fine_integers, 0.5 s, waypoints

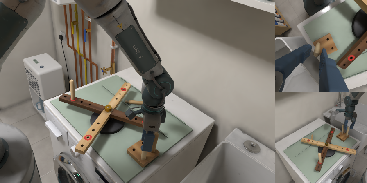R 443 -299 120, 0 0 -100, 81 59 0, 30. Camera -27 -540 716, 67 43 -60, 60 -79 10
44289,-29867,11956,-14254,-27990,-35,3014

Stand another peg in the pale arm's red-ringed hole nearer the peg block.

43927,-30168,10969,-14260,-28003,-29,3014
